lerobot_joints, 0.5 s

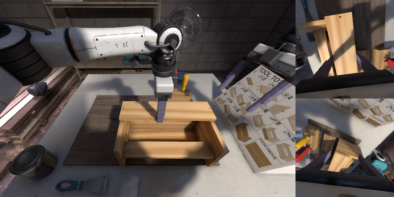R joints 123 61 -117 82 -50 93 96, 457 -320 262, -11 41 -91, -97 -25 0, 115. L joints 103 3 -93 78 -77 90 -16, 450 -45 197, 0 0 -100, 100 -1 0, 90. Torso joints 318. Base. Head 0 43. Camera 152 0 533, 73 0 -68, 0 -100 0
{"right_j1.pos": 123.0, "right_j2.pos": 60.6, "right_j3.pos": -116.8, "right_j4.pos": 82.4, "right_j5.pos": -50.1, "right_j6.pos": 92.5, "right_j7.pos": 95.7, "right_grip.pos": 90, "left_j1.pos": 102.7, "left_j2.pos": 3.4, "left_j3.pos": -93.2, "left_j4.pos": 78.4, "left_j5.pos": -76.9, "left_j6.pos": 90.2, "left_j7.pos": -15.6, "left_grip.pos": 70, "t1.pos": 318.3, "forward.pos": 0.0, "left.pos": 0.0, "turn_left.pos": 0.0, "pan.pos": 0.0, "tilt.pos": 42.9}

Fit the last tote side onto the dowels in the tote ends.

{"right_j1.pos": 122.9, "right_j2.pos": 60.3, "right_j3.pos": -116.8, "right_j4.pos": 82.0, "right_j5.pos": -50.0, "right_j6.pos": 92.6, "right_j7.pos": 95.5, "right_grip.pos": 90, "left_j1.pos": 101.4, "left_j2.pos": 3.5, "left_j3.pos": -94.1, "left_j4.pos": 79.0, "left_j5.pos": -78.0, "left_j6.pos": 88.7, "left_j7.pos": -15.2, "left_grip.pos": 62, "t1.pos": 317.8, "forward.pos": 0.1, "left.pos": 0.0, "turn_left.pos": 0.0, "pan.pos": 0.1, "tilt.pos": 42.9}
